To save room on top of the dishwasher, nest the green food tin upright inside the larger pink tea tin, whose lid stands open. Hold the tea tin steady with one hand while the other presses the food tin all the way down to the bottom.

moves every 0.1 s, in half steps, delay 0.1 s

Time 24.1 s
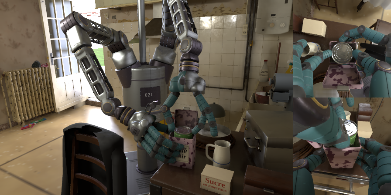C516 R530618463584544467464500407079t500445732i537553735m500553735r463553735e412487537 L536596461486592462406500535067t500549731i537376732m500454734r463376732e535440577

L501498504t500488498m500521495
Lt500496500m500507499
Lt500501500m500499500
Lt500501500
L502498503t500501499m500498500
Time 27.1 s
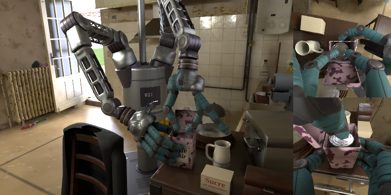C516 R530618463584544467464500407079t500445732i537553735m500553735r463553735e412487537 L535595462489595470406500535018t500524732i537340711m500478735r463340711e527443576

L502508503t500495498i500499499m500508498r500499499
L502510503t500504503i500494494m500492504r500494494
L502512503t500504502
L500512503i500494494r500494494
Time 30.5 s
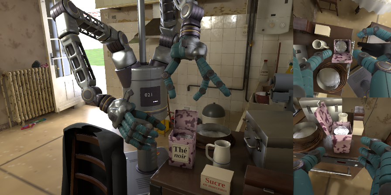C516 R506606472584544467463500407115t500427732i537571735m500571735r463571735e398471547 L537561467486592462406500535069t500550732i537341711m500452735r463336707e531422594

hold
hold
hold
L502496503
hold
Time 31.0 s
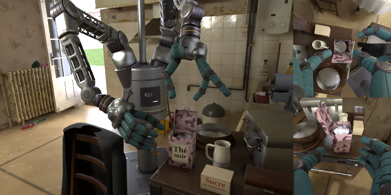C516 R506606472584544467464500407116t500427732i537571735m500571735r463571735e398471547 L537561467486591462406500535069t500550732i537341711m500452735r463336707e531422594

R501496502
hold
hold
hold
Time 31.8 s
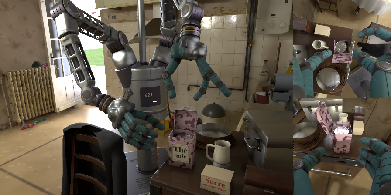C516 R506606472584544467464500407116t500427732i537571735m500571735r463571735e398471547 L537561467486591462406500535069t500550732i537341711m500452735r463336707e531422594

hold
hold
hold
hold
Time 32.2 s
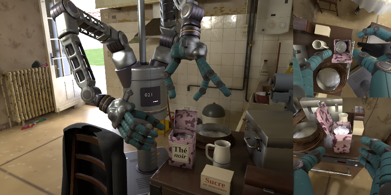C516 R506606472584544467464500407116t500427732i537571735m500571735r463571735e398471547 L537561467486591462406500535069t500550732i537341711m500452735r463336707e531422594

done
